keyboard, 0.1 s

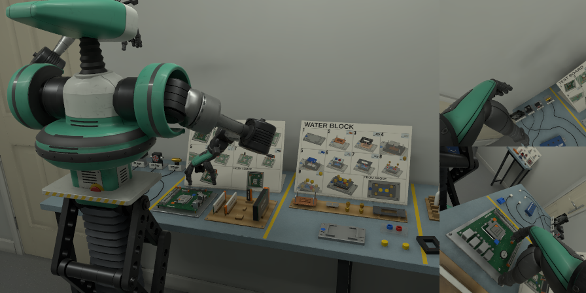R -104 654 1444, 1 100 5, -98 0 19, 83, tips 15 -3 125, 24 93 126, 6 96 125, -10 40 66, -21 39 60. L -360 135 1641, 0 100 0, -33 0 -94, 96, tips 15 12 123, 21 -106 124, 4 -106 125, -13 -107 122, -28 -104 102. Base. Camera 735, -2 33 94, 100 5 0

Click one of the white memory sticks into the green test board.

R> d4 s3 e7 x18 thumb 0 2 0 index 0 -5 0 middle 0 -4 0
